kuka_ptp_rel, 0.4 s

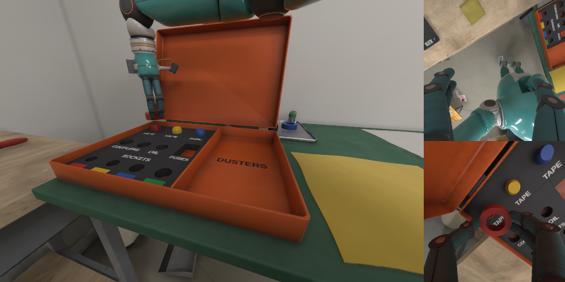R joints 95 46 -76 57 95 -90 -135, 604 -226 988, 0 -1 -100, -97 24 0, 46, tips 0 -31 145, 12 31 146, -12 32 146. L joints -5 147 57 84 -32 113 -47, 290 234 1352, 0 0 -100, 0 -100 0, 126, tips 0 75 145, 12 -74 147, -12 -74 147. Torso joints 479. Base. Head -43 23. Camera 176 -63 1070, 67 -63 -39, -68 -73 0

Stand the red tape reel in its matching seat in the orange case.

R: PTP_REL {A1 -0.47, A2 -2.32, A3 -0.15, A4 -4.05, A5 -0.57, A6 0.68, A7 -1.96}
R: GRIP(30.8)
L: PTP_REL {A1 -0.01, A2 -0.07, A3 -0.02, A4 0.02, A5 -0.04, A6 0.01, A7 -0.04}
